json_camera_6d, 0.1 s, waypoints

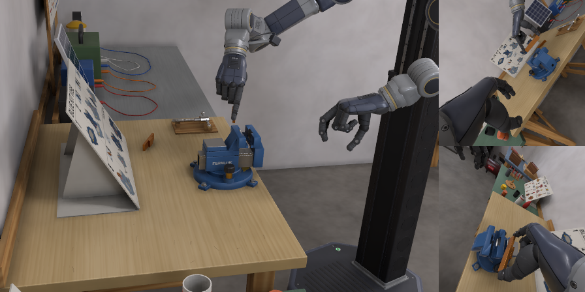R 43 -103 1434, -6 89 46, -11 45 -89, 59, tips 15 -1 125, 15 100 125, 6 45 63, -10 43 56, -22 41 51. L 278 -14 1250, -36 89 29, 93 38 -2, 48, tips 15 -16 124, 23 -79 125, 6 -78 125, -10 -41 66, -22 -39 59. Base. Camera 692, 4 -91 -42
{"right": {"position": [0.043, -0.103, 1.434], "rotation": [0.992, 0.103, -0.071, -0.110, 0.451, -0.886], "gripper": 0.059, "thumb": [0.015, -0.001, 0.125], "index": [0.015, 0.100, 0.125], "middle": [0.006, 0.045, 0.063], "ring": [-0.010, 0.043, 0.056], "little": [-0.022, 0.041, 0.051]}, "left": {"position": [0.278, -0.014, 1.250], "rotation": [0.122, -0.259, 0.958, 0.926, 0.378, -0.016], "gripper": 0.048, "thumb": [0.015, -0.016, 0.124], "index": [0.023, -0.079, 0.125], "middle": [0.006, -0.078, 0.125], "ring": [-0.010, -0.041, 0.066], "little": [-0.022, -0.039, 0.059]}, "base": [0.000, 0.000, 0.000]}

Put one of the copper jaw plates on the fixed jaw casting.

{"right": {"position": [0.058, -0.091, 1.419], "rotation": [0.993, 0.015, 0.117, 0.097, 0.465, -0.880], "gripper": 0.044, "thumb": [0.016, 0.015, 0.126], "index": [0.015, 0.087, 0.128], "middle": [0.006, 0.045, 0.063], "ring": [-0.010, 0.044, 0.056], "little": [-0.021, 0.041, 0.051]}, "left": {"position": [0.279, -0.014, 1.249], "rotation": [0.123, -0.268, 0.956, 0.927, 0.376, -0.014], "gripper": 0.047, "thumb": [0.015, -0.015, 0.124], "index": [0.023, -0.080, 0.125], "middle": [0.006, -0.079, 0.125], "ring": [-0.010, -0.040, 0.066], "little": [-0.022, -0.039, 0.059]}, "base": [0.000, 0.000, 0.000]}
